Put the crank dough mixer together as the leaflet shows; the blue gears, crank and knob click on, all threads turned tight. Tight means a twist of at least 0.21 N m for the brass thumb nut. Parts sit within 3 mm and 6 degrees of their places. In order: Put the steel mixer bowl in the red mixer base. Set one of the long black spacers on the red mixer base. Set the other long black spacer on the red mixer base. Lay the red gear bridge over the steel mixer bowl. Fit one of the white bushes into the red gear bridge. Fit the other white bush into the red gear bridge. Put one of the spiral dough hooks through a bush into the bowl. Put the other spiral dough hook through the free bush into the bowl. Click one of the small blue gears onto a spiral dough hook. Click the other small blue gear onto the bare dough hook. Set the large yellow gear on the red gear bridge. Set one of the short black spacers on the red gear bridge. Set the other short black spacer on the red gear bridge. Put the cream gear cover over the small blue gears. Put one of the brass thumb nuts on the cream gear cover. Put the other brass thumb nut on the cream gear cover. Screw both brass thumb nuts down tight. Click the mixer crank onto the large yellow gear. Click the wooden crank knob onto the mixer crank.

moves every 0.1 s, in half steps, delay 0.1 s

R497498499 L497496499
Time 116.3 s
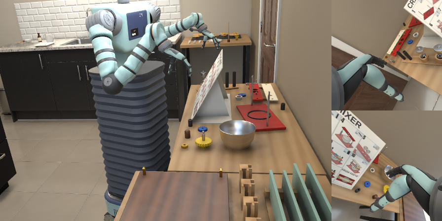C522 R509588581500600500588500453080t513490603i520589604m505590605e436592572 L564594745500600500412500547081t513510603i518411604m503411605e482573789

hold
Ri501500500
Rm501500500
Ri502500500m502500500
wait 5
B501497502
B505490507
B510480514
B516471520
B520462526
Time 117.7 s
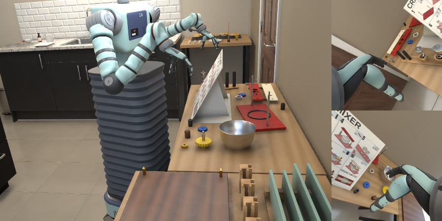C522 R511587579500600499589500455080t513490603i520589604m505590605e438592567 L562594745500600499411500545081t513510603i518411604m503411605e480573784

B524455532
B527449536
B530445538
B531444540
B532443541
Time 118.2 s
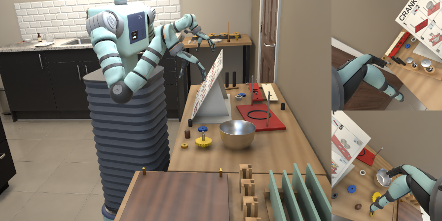C522 R523587557500600500594500466080t513490603i520589604m505590605e452592538 L553593728500600500406500534081t513510603i518411604m503411605e467573759

B531444540
B529447538
L500498500 B526451534
B522457530
B518465525
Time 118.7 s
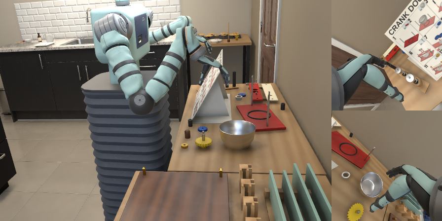C522 R541588535500600500598500481080t513490603i520589604m505590605e474592507 L546593708500600500402500520081t513510603i518411604m503411605e455573727

B514474519
B509483511
B504493505
hold
hold
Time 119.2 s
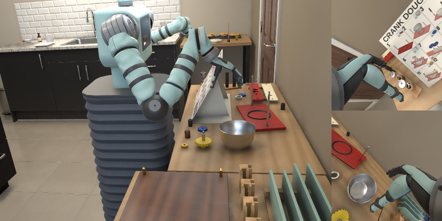C522 R550588527500600500599500487080t513490603i520589604m505590605e484592495 L544593700500600501401500514081t513510603i518411604m503411605e452573713

hold
hold
hold
R499510492502496500500t500502501i500495501m500498500
R497522494502490498500t500507501i500490501m500492500
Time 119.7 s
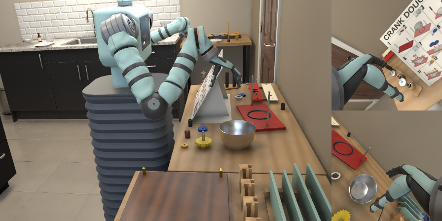C522 R549588528500600500599500487080t513490603i520589604m505590605e484592495 L543594702500600500401500514081t513510603i518411604m503411605e452573714

R493534495501482494500t500512501i500486501m500488500
R490546492501476492500t500512501i500488500m500488500
R490556488500474490500i500489500m500488500
R492560487502472487500t500506499i500489500m500488500
R492562487502470489500t500503498i500489500m500488500
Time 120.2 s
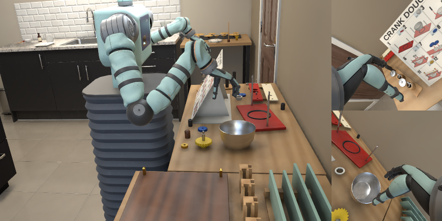C522 R548599527505600501600495504059t513503606i520572605m505576605e470596493 L543594702500600500401500514081t513510603i518411604m503411605e452573714

R492562487502470489500t500507499i500489500m500488500
R494560489502470489500t500511500i500495500m500493500
R494554491503474491500t500512500i500496500m500495500e457498496
R495546493501480494500t500504500m500499500
R495538495501486496500t501513498i499491498m500491498
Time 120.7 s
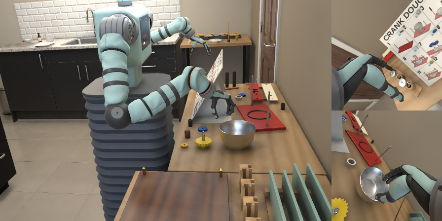C522 R547615524513599505595486529037t513512605i520560606m505562605e453596489 L543594701500600500401500514081t513510603i518411604m503411605e452573714

R497530496502492498500t500501500i500499500m500498500
R500520498t500506499i500498499m500497499
R500508500t499499501i501504501m500502501
hold
hold
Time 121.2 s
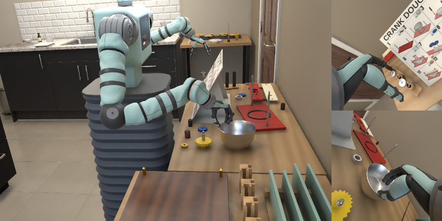C522 R546624523515599507591483537023t513520604i520556605m505557605e450596490 L543594701500600500401500514081t513510603i518411604m503411605e452573714

R500498498m500501500
R500502498t500504500i500496500m500497500
R497516496t500507500i500494500m500495500
R495532495i500494500
R493542493t500506500i500494500m500495500
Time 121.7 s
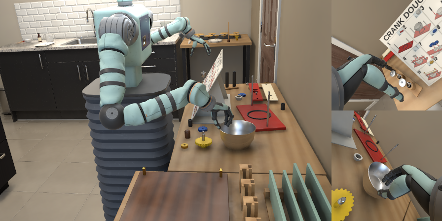C522 R546626523515599507591483537018t513524605i520555606m505555605e449596490 L543594701500600500401500514081t513510603i518411604m503411605e452573714

R493542495t500506500i500494500m500495500
R498528498t500506500i500494500m500495500
R500514498t500506500i500493500m500495500
R500506498t500506500i500493500m500494500
Rt500506499i499499499m500500499
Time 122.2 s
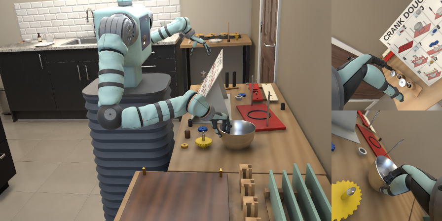C522 R545635522515599507591483537003t513532605i521547606m505549606e447597492 L543594701500600500401500514081t513510603i518411604m503411605e452573714

Rt500505498i499496498m500498498
Rt501512495i498493497m500495497
Rt502519491i497489495m499490495
Rt503520490i497489495
Rm499491496
R500496500500500498500i498489496
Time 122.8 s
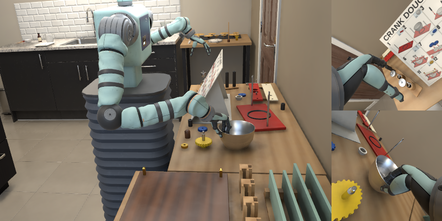C522 R545635522515599507591483537000t512535604i520544605m505546604e447597492 L543594701500600500401500514081t513510603i518411604m503411605e452573714

R500490500503500491500
R498482498507500482500
R495472497510500474500e464498504
R493464497513500469500e460494503
R494460499514500467500
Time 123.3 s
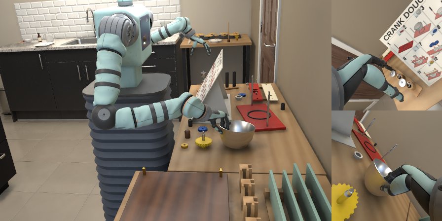C522 R545631522530595512588468536000t513535604i521544606m505547605e442597492 L543594701500600500401500514081t513510603i518411604m503411605e452573714

R496458501513500469500
R498470513507498481500t504519492m499489494
R504486532503496493500
R510492557502494498500
R516492576502492498500
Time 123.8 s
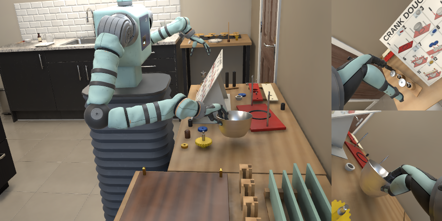C522 R545624527545587519580451535000t511535604i521543605m505548606e436596493 L543593701500600500401500514081t513510603i518411604m503411605e452573714

R525492585502490498500e536536555
R534492587502490498500
R544492586502490498500
R553490580502488498500t506520491i497491496m500488493
R560490573502488498500
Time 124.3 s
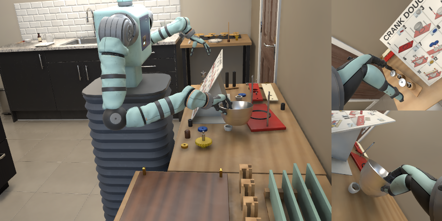C522 R555623551545586524576449541000t511535604i521543605m505548606e448605507 L543594702500600500401500514081t513510603i518411604m503411605e452573714

R567492567502490500500
R572490564502490500500e584500540
R572490562502490498500e587492533
R569490559502492498500e589480509
R564492554502492498500t507519491m497487492e586476503
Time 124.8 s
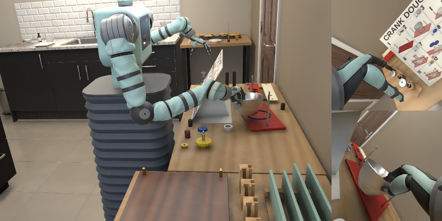C522 R574622570542586529571449548000t511535604i521543605m507548606e471606517 L543594702500600500401500514081t513510603i518411604m503411605e452573714

R552496542502492498500e573474501
R540502529502494498500e558476496
R523510514e534484496
R509514503
R500506498
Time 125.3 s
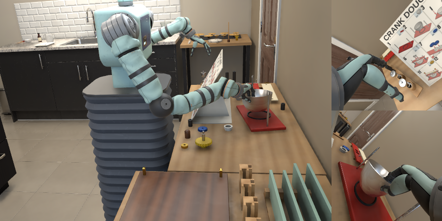C522 R586624580541586531568448552000t512535604i521543605m506547605e489600518 L544594702500600500401500514081t513510603i518411604m503411605e452573714

hold
hold
hold
Rt508519491
hold
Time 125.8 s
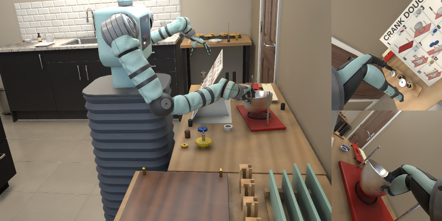C522 R586624580541585531568448552000t512535604i521543605m506547605e489599518 L543594702500600500401500514081t513510603i518411604m503411605e452573714

R497494496
R495492497
hold
hold
hold
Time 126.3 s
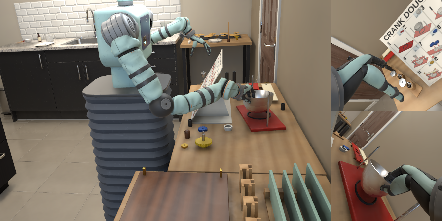C522 R586624580541585531568448552000t513535604i521544605m506547605e489600517 L543594702500600500401500514081t513510603i518411604m503411605e452573714

hold
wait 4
R501504496504500499500
R505510493508500501500
R507512493508500501500
R507512493508500501500
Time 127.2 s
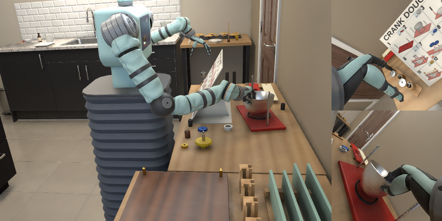C522 R587626579541585534568447550000t513535604i521544605m506547605e490599516 L543594702500600500401500514081t513510603i518411604m503411605e452573714

R503512495
R501512494504500499500
R499510496
R498504498
R496502499
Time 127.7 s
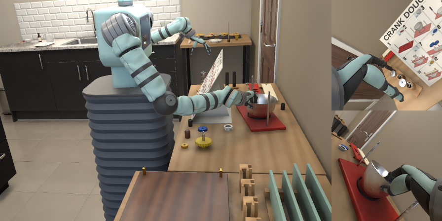C522 R588630578540584537569446548000t513535604i521544605m506547605e493597514 L543594702500600500401500514081t513510603i518411604m503411605e452573714

R498502498
R498500498
hold
hold
hold
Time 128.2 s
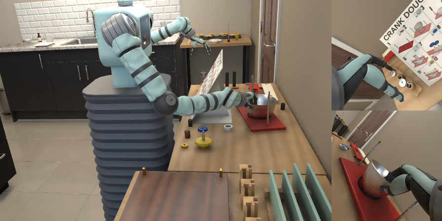C522 R588631579540584537569446548000t513535604i521544605m506547605e493596514 L543594702500600500401500514081t513510603i518411604m503411605e452573714

hold
Li501500500m501500500
Li502500500
Lm502500500
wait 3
Rt506519492m498487492
R498498498t505514495i497493497m498490494 L500498498t500498501i500505501m500503500
R498496498t502505498i499497499m499496498 L514504501500502500500t500492501i500511501m500508500
Rt500499500i500501500m501500500 L532512507500506500500t500488501i500514501m500512500
Ri501501500m501501500 L557526510500512500500t500488501i500512500m500512500
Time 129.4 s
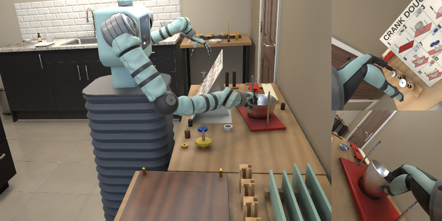C522 R588631578540584537569446548000t513534604i520544605m505547605e493596514 L545594702500600500401500514081t513509604i520416605m505413605e454573714

Rt501499500i500502500m501502500 L578534515500516500500i500511500m500512500e574522495
Rt501498500i500502500m500502500 L588538517500516500500t500494499i500511500m500512500
R500494498t501494500i500507500m500506500 L593540518502516498500t500497498i500504500m500511500
R498480498t500486500i500513500m500511500 L592540516502518498500t500494499i500504500m500505500
R497462496t499488500i499511500m499508500 L586540515502518498500t500501500m500501500
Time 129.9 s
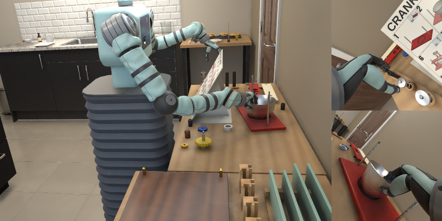C522 R588631579540584537569445548006t513531604i521547606m506550605e493596514 L566605707499600500404499528050t513495605i520433606m505432605e474578713

R493440485500502502500t499493500 L572536514502514498500t501485499i500510499m500507498e578512472
R487426470499504504500 L552532509502510498500t500498500i500501500m500502500
R478438443495508509500 L529526503t500496500
R470456420494514513500 L510520500t499500500
R466462411492516514500 L500510498
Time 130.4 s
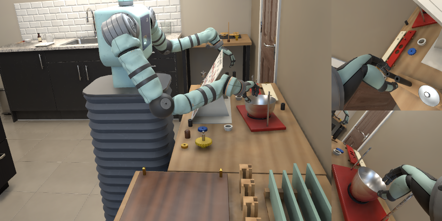C522 R586618574539585535571448547025t513520604i520558606m505558606e488598511 L583614710500600500408500539037t513487604i520438605m505437605e492580707

R467466408492516514500e471498461 L498500498
R467468406493516516500e474492458 L498498500500500500500t500499500
R467468408493516516500
R469468408493516516500 L500496498
R469468406493516516500
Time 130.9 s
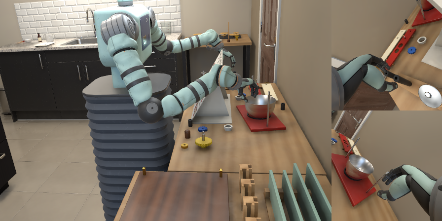C522 R577608546531592523585463537025t513520604i520558606m505558606e479597499 L584617710500600500408500539038t513486605i520435606m505436605e493580706

R467468406493516516500
R467466408493516516500
R467466408493516518500e483464448
R467468406493516518500e483462450
R467468406493516516500
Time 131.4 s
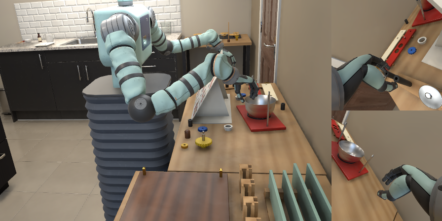C522 R568599521519597512594478525025t513520604i520558606m505558606e474588484 L584617710500600500408500539038t513486605i520435606m505436605e493580706

R467468408491516516500
R470468412493516516500
R471470418492514514500
R475474429494512511500e485462472
R480480443496510511500e488472480
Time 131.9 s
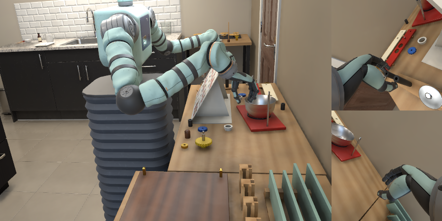C522 R559592496507600503599493512025t513520604i520558606m505558606e468575470 L584617710500600500408500539038t513486605i520435606m505436605e493580706

R485484460495508507500
R492488475497504505500
R496492489498502502500
R497496496
hold
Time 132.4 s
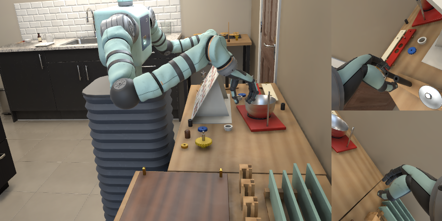C522 R556588486501600500600499507025t513520604i520558606m505558606e466570467 L584617710500600500408500539038t513486605i520435606m505436605e493580706

hold
hold
hold
R498498500 L496494501
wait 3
R498498500 Le496486513
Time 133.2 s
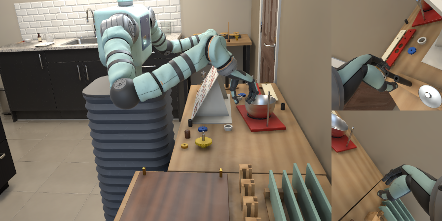C522 R556588486501600500600499506025t513520604i520558606m505558606e466570467 L584617710500600500408500539038t513486605i520435606m505436605e493580706

Le490456536
L498496500e491432550
Le494422548
Le503422540
Le508422531
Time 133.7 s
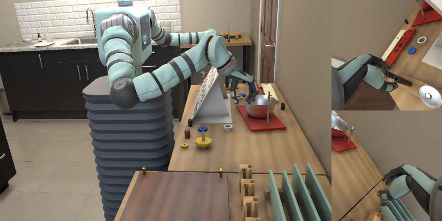C522 R556588486501600500600499506025t513520604i520558606m505558606e466570467 L584617710500600501408500539038t513486605i520435606m505436605e491568715

L498496498e514426524
R498498498 Le519428517
Le522434510
Le521444504
Le522454500
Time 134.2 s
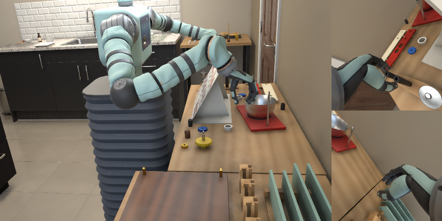C522 R556589486501600500600499506025t513520604i520558606m505558606e466570467 L584617710500600500408500539038t513486605i520435606m505436605e495547721

Le520456496
hold
hold
hold
L498496500
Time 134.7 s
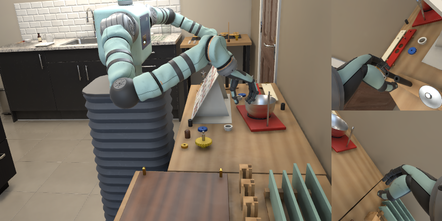C522 R556589486501600500600499506025t513520604i520558606m505558606e465570467 L584616710500600500408500539038t513486605i520435606m505436605e499539721

hold
L498502500t500495500i500505500m500505500
L496516499
L493528497t500495500i500506500m500505500
L493532497t500495500i500506500m500505500
L496528499500502500500t500496500i500506500m500505500e505518495
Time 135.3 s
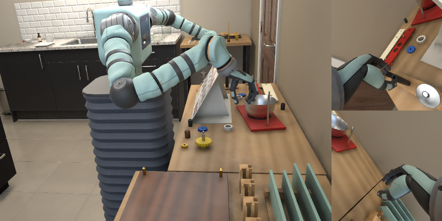C522 R556589486501600500600499506025t513520604i520558606m505558606e465570467 L584620710500600500408500539030t513482605i520440606m505440605e499541721

L498518498t500496500i500506500m500505500
L498508498t500495500i500506500m500505500
Lt500495500i500506500m500505500
L498498500t500495500i500506500m500505500
Lt500499500i500506500m500501500
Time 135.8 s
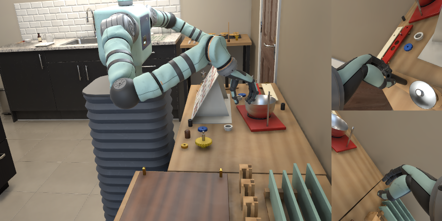C522 R556589486501600500600499506025t513520604i520558606m505558606e466570467 L583625710500600500408500539016t513476605i520449606m505447606e500545720

L498490498t500497499i500502499m500502499
L498474500t500492498i499503498m500503498
L501454496t501488497i499503498m500505498
L505430481i499504498
L512418463i499505498
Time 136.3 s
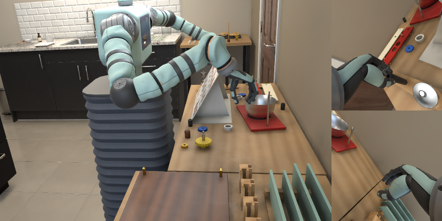C522 R556589486501600500600499506025t513520604i520558606m505558606e466570467 L584620710500600500408500539013t513475605i520451605m506449605e500541721

L522424439t501489497m499506498
L527434422
L530436419
L532438419i499505499
L530438417
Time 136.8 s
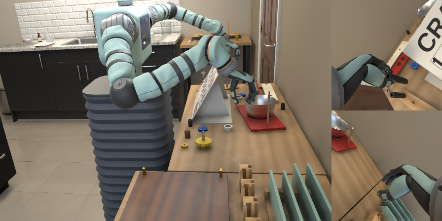C522 R556589486501600500600499506025t513520604i520558606m505558606e466570467 L590601693500600500408500539012t513475605i520451605m505449605e503531720

L528440416
L525444412
L522450409
L518456405
L515462402
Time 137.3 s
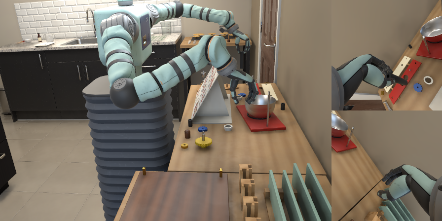C522 R556589486501600500600499506025t513520604i520558606m505558606e465570467 L598587670500600500408500539012t513474605i520451606m505449606e514530714

L508470399e550500463
L504478396
L500484396
L498484395500500498500
L498488395
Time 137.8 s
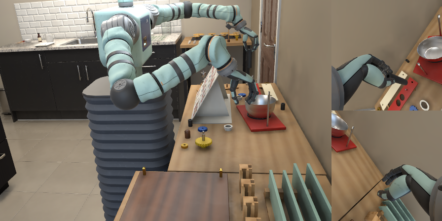C522 R556589486501600500600499506025t513520604i520558606m505558606e466570466 L601580641500600500408500539012t513474605i520451606m505449606e528531703

L498490397
L496490397
L496488395
L498488395
L498488397
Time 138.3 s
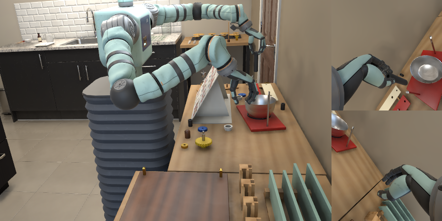C522 R556589486501600500600499506025t513520604i520558606m505558606e466570466 L601577612500600500408500539012t513474605i520451606m505449606e541532685

L496488397
L496490397
L496490397
L496488399
L497488401
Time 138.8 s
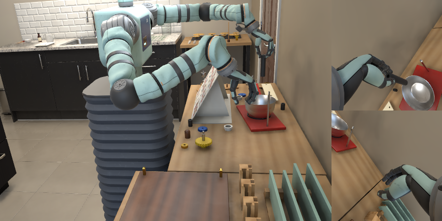C522 R556589486501600500600499506025t513520604i520558606m505558606e466570466 L601575583500600500408500539012t513474605i520451606m505449606e549532660

L498492409
L497496427
L497504448
L499512474
L499514492
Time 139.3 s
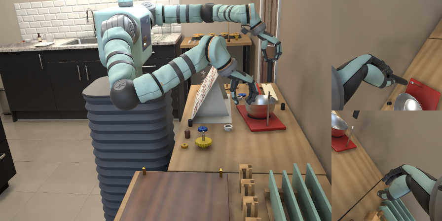C522 R556589486501600500600499506025t513520604i520558606m505558606e466570466 L600575560500600500408500539012t513474605i520451606m505449606e549532638

hold
hold
hold
hold
hold
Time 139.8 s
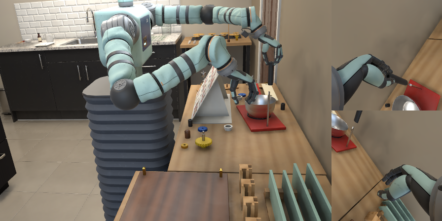C522 R556589486501600500600499506025t513520604i520558606m505558606e466570466 L601577558500600500408500539012t513474605i520451606m505449606e549533636

Lt500489496i499506498
L497498507
hold
hold
hold
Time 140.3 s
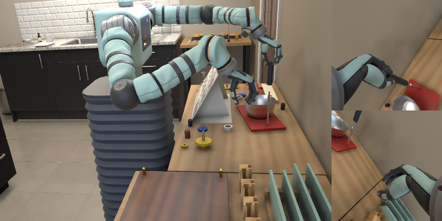C522 R556589486501600500600499506025t513520604i520558606m505558606e466570466 L600577559500600500408500539012t512474604i520451606m505449606e549533637

hold
hold
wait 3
L494508501502500498500e499500492
L492520499501500494500e499506494
L494524499501500494500
